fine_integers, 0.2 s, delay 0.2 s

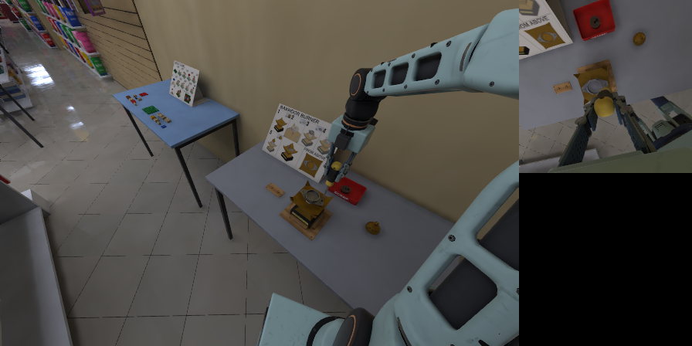R 479 70 315, -1 0 -100, -42 -91 0, 30. Base. Camera -4 162 750, 66 23 -72, 34 -94 0
47889,7023,31537,30679,-6674,-95,3048,0,0,0

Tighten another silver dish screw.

47825,7167,31101,30661,-6697,-81,2126,-3,-3,0
